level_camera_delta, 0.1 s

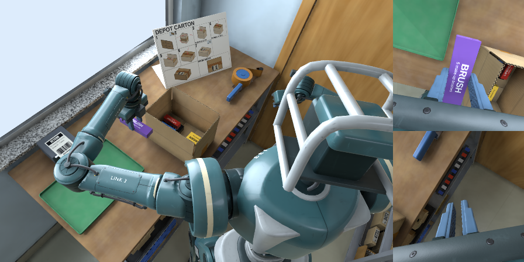R 415 818 719, -4 92 39, 99 -2 14, 12. L -158 803 574, 0 100 0, 54 0 84, 35. Base. Camera 1038, 7 82 57, 100 -9 0

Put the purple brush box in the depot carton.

R500500500 L556495520500501500493 B500500500
